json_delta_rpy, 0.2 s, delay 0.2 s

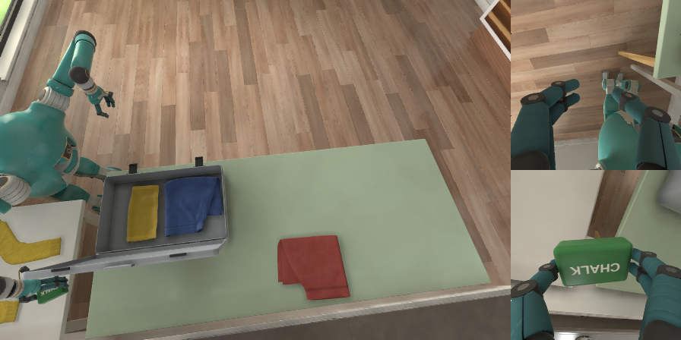R 335 -591 142, 11 -2 -99, 84 53 8, 95, tips 0 -58 146, 12 54 147, -12 54 147. L 337 232 222, 0 1 -100, 0 -100 -1, 47, tips 0 33 146, 12 -32 147, -12 -32 147. Base. Camera 1138 -510 1269, -3 41 -91, 100 9 0

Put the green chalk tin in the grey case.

{"right": {"position": {"x": -6.7, "y": 27.7, "z": 2.5}, "rotation": {"roll": -0.2, "pitch": -0.3, "yaw": 6.9}, "grip": 0.64}, "left": {"grip": 0.38}}
